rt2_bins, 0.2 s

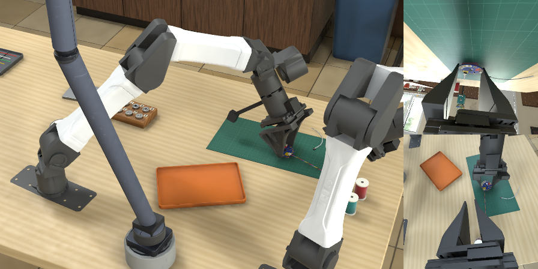R 370 -213 163, -1 77 -64, 100 5 5, 16. L 428 -93 16, -7 -57 -82, 99 -12 -1, 43. Camera -743 -544 1007, 69 40 -61, 50 -87 0

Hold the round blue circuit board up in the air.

0 128 128 128 128 128 128 201 128 128 129 128 129 128 143
